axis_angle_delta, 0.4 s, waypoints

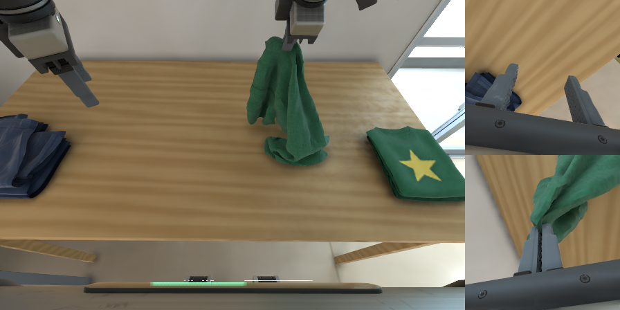R 548 -118 291, 47 0 -88, -88 1 -47, 2. L 409 264 282, 7 4 -100, -87 -49 -9, 59. Base. Head 0 56. Camera 111 0 508, 56 0 -83, 0 -100 0

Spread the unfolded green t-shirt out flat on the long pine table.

right position: -1.3 1.5 7.0; rotation: -0.04 -1.00 -0.01 8.6; gripper: 0.1
left position: 0.0 0.0 0.0
base: 0.0 0.0 0.0
